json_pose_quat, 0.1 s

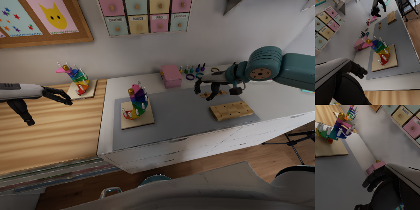R 418 -291 183, 0 0 -100, 91 42 0, 40, tips 15 19 124, 24 74 125, 6 74 125. L 415 304 231, 0 0 -100, -58 82 0, 96, tips 15 12 123, 21 -106 124, 4 -106 125. Base. Head -12 52. Camera 131 -16 537, 60 -13 -79, -21 -98 0
{"right": {"position": [0.418, -0.291, 0.183], "rotation": [0.001, -0.538, -0.843, 0.002], "gripper": 0.040, "thumb": [0.015, 0.019, 0.124], "index": [0.024, 0.074, 0.125], "middle": [0.006, 0.074, 0.125]}, "left": {"position": [0.415, 0.304, 0.231], "rotation": [0.002, -0.302, 0.953, 0.000], "gripper": 0.096, "thumb": [0.015, 0.012, 0.123], "index": [0.021, -0.106, 0.124], "middle": [0.004, -0.106, 0.125]}, "base": [0.000, 0.000, 0.000], "head": [-0.209, 0.906]}

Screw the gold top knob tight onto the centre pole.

{"right": {"position": [0.417, -0.295, 0.171], "rotation": [0.000, -0.534, -0.845, 0.002], "thumb": [0.014, 0.019, 0.125]}, "left": {"position": [0.416, 0.304, 0.231]}, "head": [-0.208, 0.905]}
